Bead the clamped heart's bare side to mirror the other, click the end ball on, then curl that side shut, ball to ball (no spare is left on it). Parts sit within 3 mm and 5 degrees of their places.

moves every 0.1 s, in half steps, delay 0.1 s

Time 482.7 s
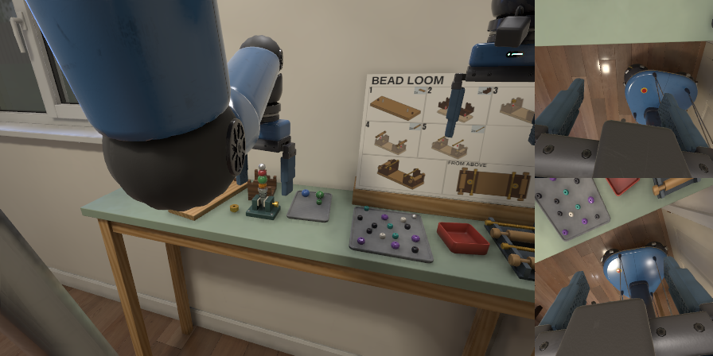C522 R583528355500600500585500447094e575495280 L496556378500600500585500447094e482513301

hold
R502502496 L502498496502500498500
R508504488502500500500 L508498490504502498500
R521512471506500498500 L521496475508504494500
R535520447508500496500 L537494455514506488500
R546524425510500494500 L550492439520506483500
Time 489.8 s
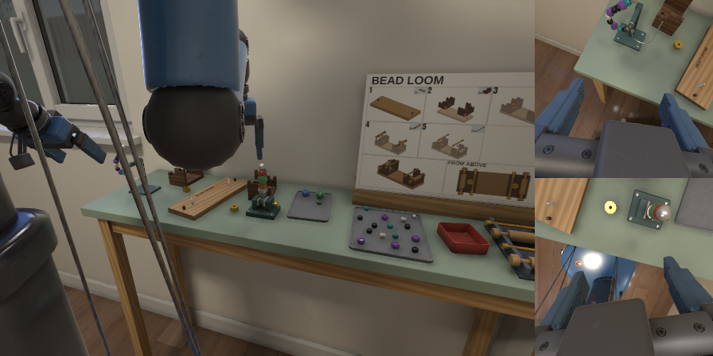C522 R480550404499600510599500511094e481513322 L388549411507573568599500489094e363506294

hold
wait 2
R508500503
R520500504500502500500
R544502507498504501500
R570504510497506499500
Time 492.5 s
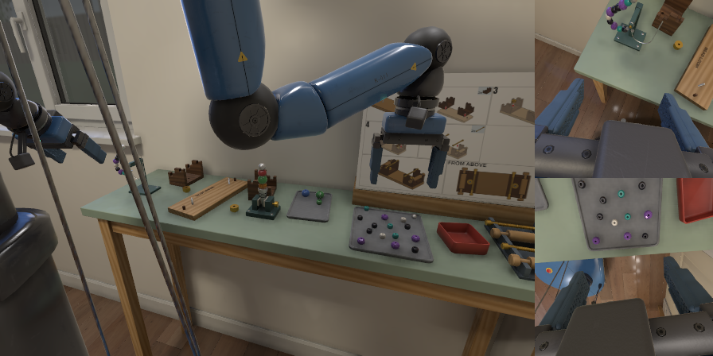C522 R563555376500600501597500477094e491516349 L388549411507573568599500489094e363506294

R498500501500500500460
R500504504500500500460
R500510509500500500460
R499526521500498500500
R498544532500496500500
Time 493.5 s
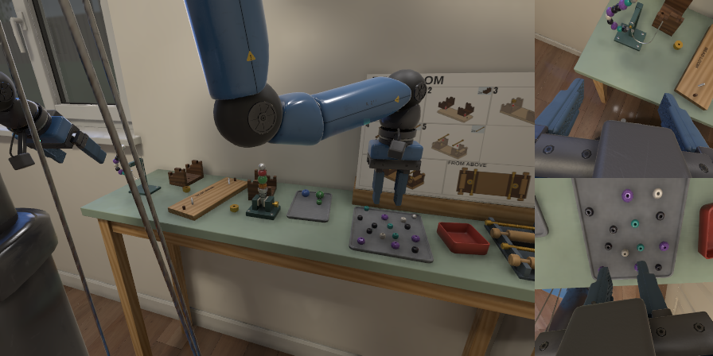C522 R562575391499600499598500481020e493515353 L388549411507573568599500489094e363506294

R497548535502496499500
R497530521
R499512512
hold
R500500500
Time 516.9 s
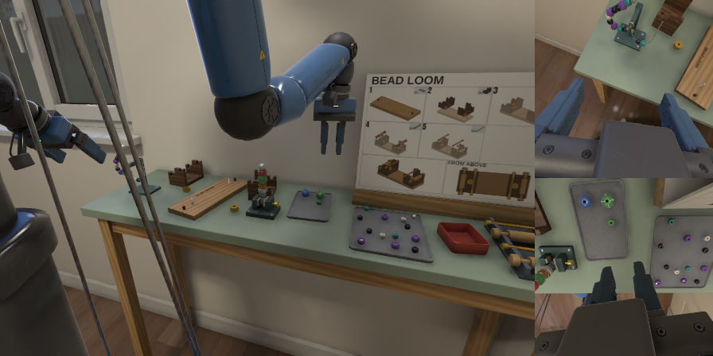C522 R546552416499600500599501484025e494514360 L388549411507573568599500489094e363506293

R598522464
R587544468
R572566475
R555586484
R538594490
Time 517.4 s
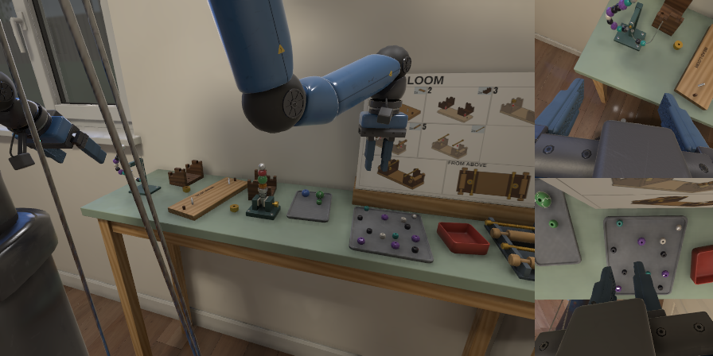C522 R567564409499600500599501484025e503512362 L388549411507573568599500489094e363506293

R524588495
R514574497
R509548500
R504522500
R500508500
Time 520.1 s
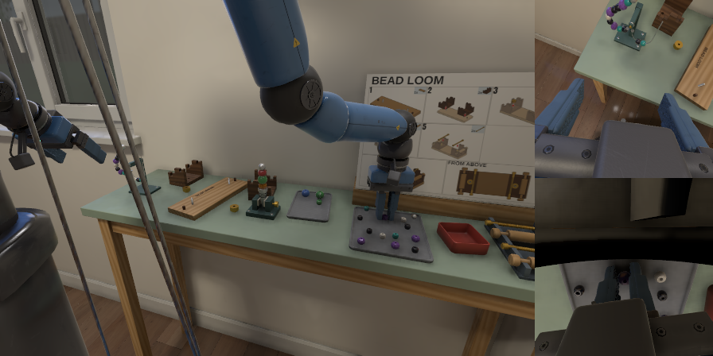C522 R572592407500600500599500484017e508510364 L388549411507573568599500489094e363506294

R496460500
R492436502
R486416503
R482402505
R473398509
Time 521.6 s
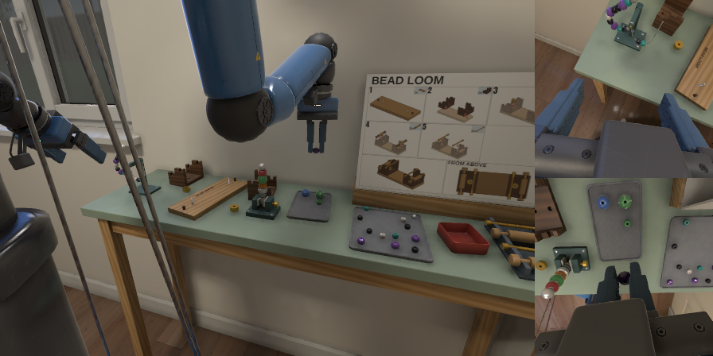C522 R523552425501600500599499484017e487515357 L388549411507573568599500489094e363506294

R394500533501498502500
R392500530
R393502527
R392502525
R392500525
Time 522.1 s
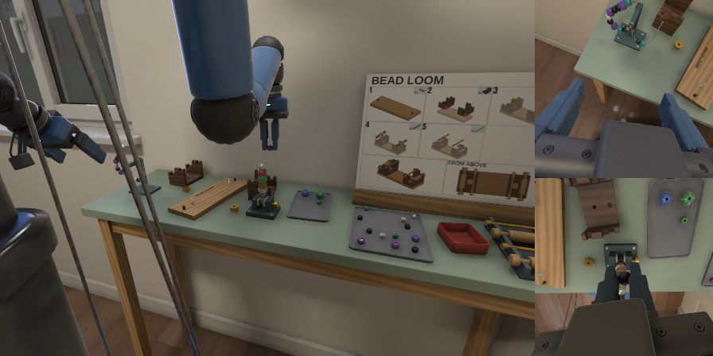C522 R494552433501600500599499485017e482516357 L388549411507573568599500489094e363506294

R392500525
R391502523
R390502522
R390502522
R390502522499498503500
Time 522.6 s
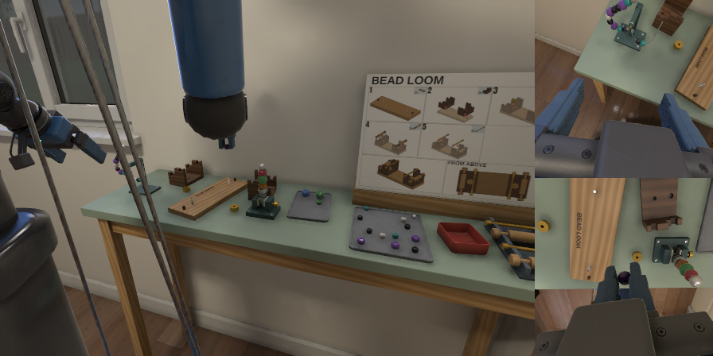C522 R461552440501600500599499485017e478515363 L388549411507573568599500489094e363506294

R389500520
R391500519
R391502519
R390502517
R390500517
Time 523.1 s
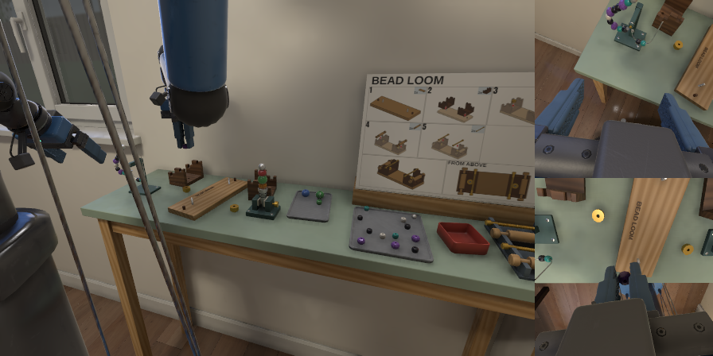C522 R434553444500600500599500486017e467511374 L388549411507573568599500489094e363506294

R392500516
R396500516501498502500
R411500514
R429500511
R456500506
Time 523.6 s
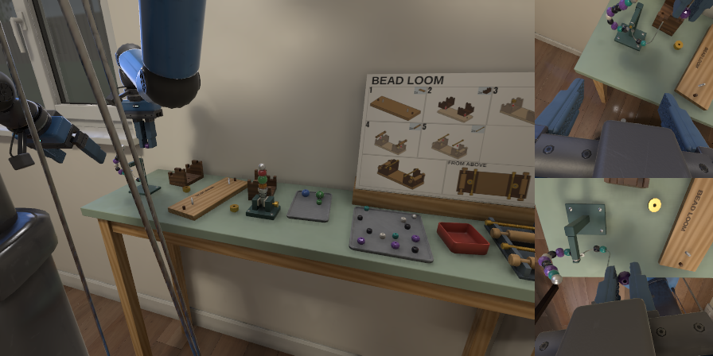C522 R409553448500600500599500487017e454504383 L388549411507573568599500489094e363506294

R479498502500500500500
hold
R500500500
R500500500
hold
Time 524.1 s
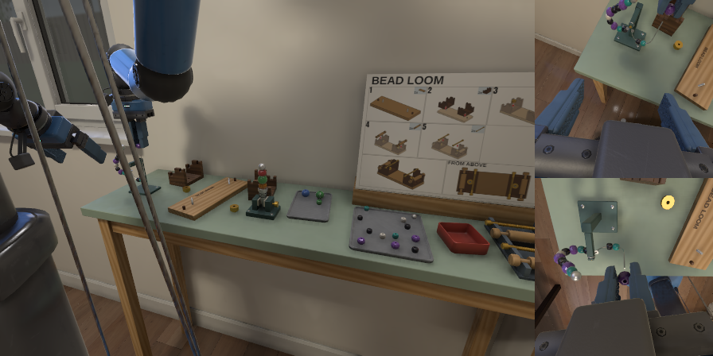C522 R406553449500600500599500487017e453503384 L388549411507573568599500489094e363506294

R500502500
R499510498
R499518498
R501518497
R501516497
R500516500
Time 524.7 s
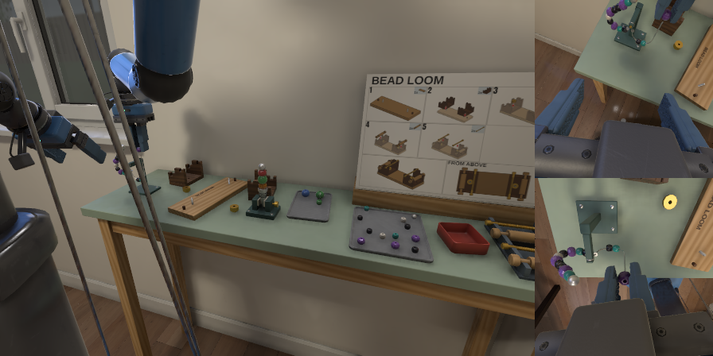C522 R406557448500600500599500487017e453503384 L388549411507573568599500489094e363506294

R500516500
R500516500
R500518500
hold
R500502500
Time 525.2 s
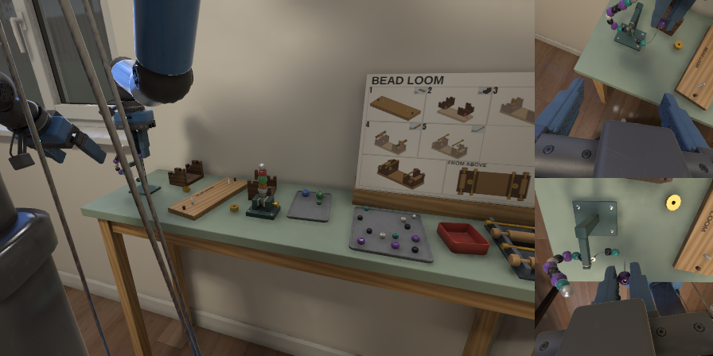C522 R406561448500600500599500487017e453503384 L388549411507573568599500489094e363506294

hold
hold
R500500500500500500510
R500500500500500500508
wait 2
R500494500
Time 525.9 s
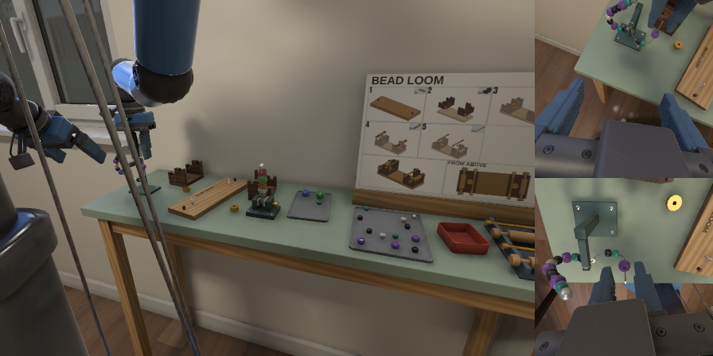C522 R406561448500600500599500487027e453503384 L388549411507573568599500489094e363506294

R500488500
R506474499
R520456499
R546458497500498500496
R579478496
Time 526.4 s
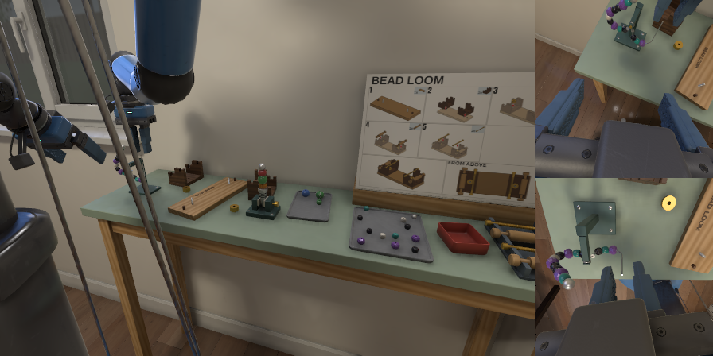C522 R409554448500600500599500487021e455505383 L388549411507573568599500489094e363506294

R600494494500498500500
R607498495
R607500495500498500500
R606500496499496498500
R606500496
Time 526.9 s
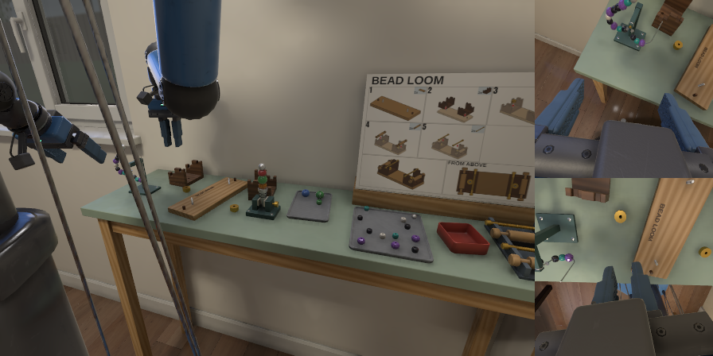C522 R437553447499600500599501489021e469511375 L388549411507573568599500489094e363506294

R605498494499498498500
R605498494500496500500
R605500494
R606500489501498497500
R605498485501498497500
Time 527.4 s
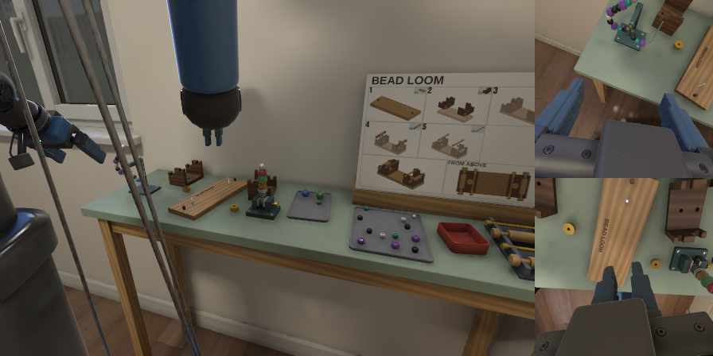C522 R466552445499600500600501492021e478513368 L388549411507573568599500489094e363506293

R602500480499498498500
R603500477499496498500
R602500471
R600498468500498500500
R597500460500498500500
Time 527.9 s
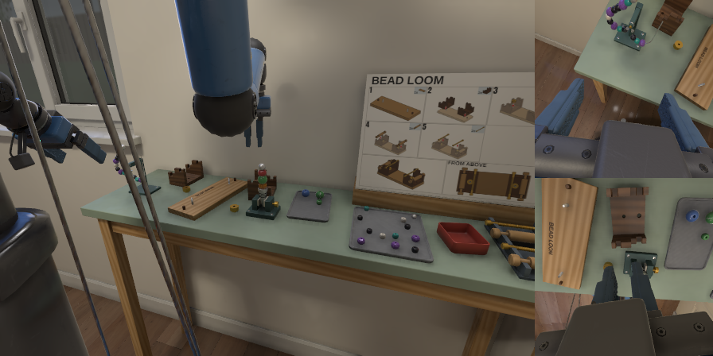C522 R497552438499600500600501495021e484515362 L388549411507573568599500489094e363506293

R594500455499496498500
R591500450
R588500443499498498500
R584500435
R579502429499498498500
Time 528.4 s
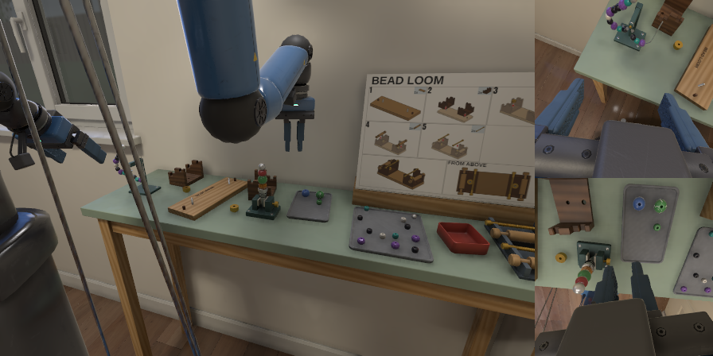C522 R520552425499600500600501497021e486516355 L388549411507573568599500489094e363506294

R575502427
R574500425499498498500
R574506425499496498500
R574516429
R569536436499498498500
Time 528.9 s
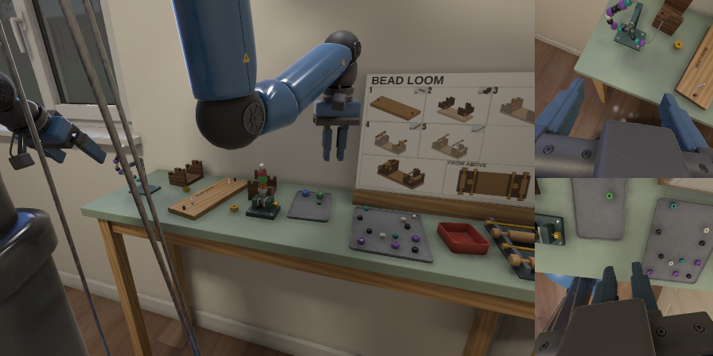C522 R541553404500600500600500500021e486516350 L388549411507573568599500489094e363506294

R562560444
R549578460
R536592478
R525592487
R517580494
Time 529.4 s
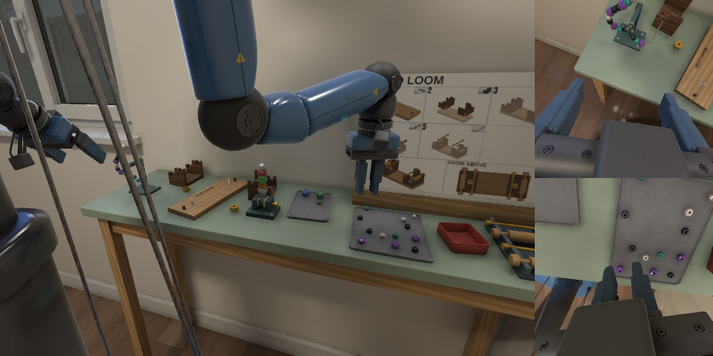C522 R554573392499600500600501500021e487516350 L388549411507573568599500489094e363506294

R511558499
R506534499
R502514499
R500504500
hold
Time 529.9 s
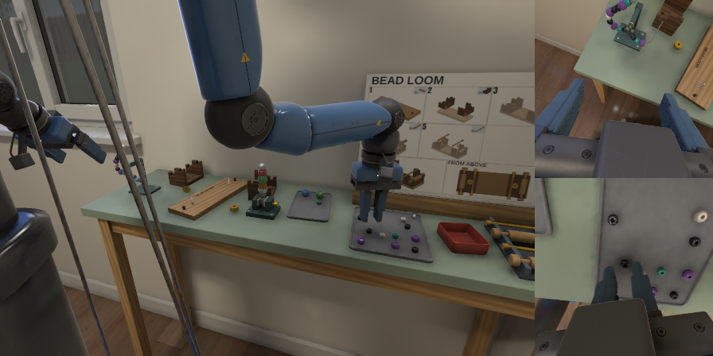C522 R557584392500600500600500500021e489516350 L388549411507573568599500489094e363506294

hold
R501512502
R501524502
R501526502
R501522502
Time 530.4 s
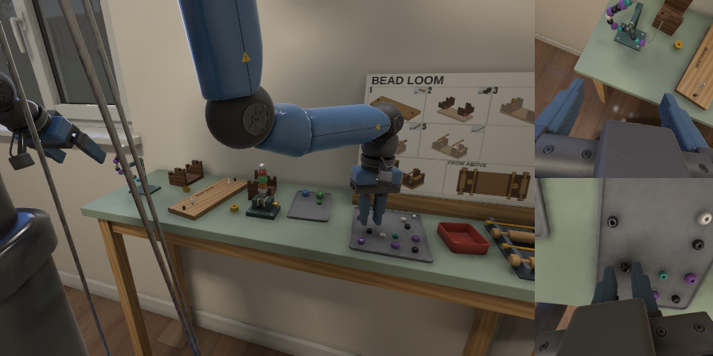C522 R557588392500600500600500500021e490516351 L388549411507573568599500489094e363506294

R500520500
R500518500
R500510500
hold
hold
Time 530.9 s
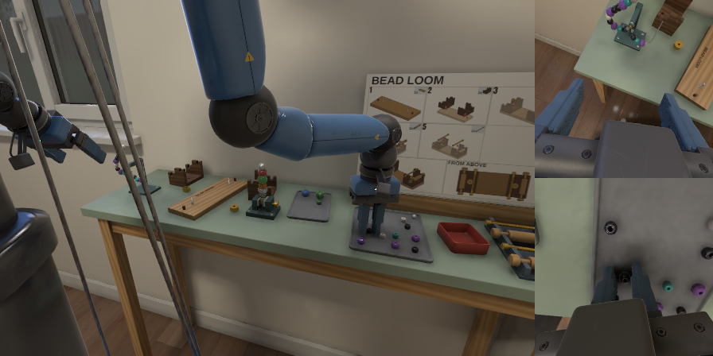C522 R557592392500600500600500500021e490516351 L388549411507573568599500489094e363506294

R500500500500500500479
hold
hold
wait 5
R500494500
R498484501
